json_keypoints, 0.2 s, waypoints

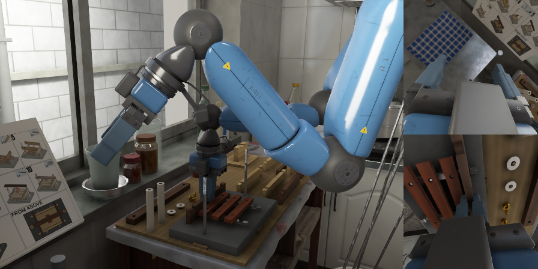R 495 34 76, 1 -1 -100, 100 -4 1, 11. L 475 465 335, 55 34 -76, 53 -85 0, 94. Base. Camera 97 915 496, 42 -88 -24, -90 -43 1
{"right": {"points": [493.7, 34.7, 196.1, 479.0, 34.8, 76.0, 510.3, 33.4, 76.3]}, "left": {"points": [409.3, 424.2, 426.6, 505.1, 416.4, 334.9, 445.2, 513.4, 335.0]}, "base": [0.0, 0.0, 0.000]}

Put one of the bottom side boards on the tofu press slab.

{"right": {"points": [492.6, 34.8, 195.1, 470.6, 35.1, 74.9, 516.9, 33.1, 75.3]}, "left": {"points": [409.5, 424.1, 426.4, 505.3, 416.4, 334.7, 445.4, 513.4, 334.8]}, "base": [0.0, 0.1, 0.000]}
